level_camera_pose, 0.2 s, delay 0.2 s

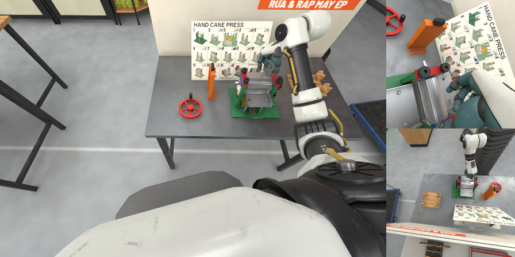R 312 476 541, 27 96 -4, -58 20 79, 36, tips 15 15 127, 23 83 128, 5 48 108, -10 40 66, -22 39 59. Base. Camera 733, 0 87 48, 100 0 0
R578619385527596496442520579036t500500500i500500500m500500500r500500500l500500500 B500500500

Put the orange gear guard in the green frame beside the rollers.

R578619385527596496442519579072t500473497i492523496m501495467
